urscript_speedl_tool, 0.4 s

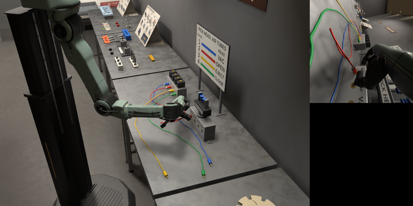R 148 903 1332, 63 70 35, -24 -25 94, 16, tips 23 32 129, 24 80 130, 8 52 83, -14 50 73. Base. Camera 1862, -2 53 85, 100 4 0

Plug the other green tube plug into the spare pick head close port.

speedl(in_tool([-0.019, -0.083, -0.076, 0.50, -0.10, 0.42]), a=5)
rq_move(220)
set_thumb([-0.003, 0.002, -0.001])
set_index([0.000, 0.000, 0.000])
set_middle([0.000, 0.002, 0.008])
set_ring([0.000, -0.004, 0.013])
set_base([0.000, 0.000, 0.000])
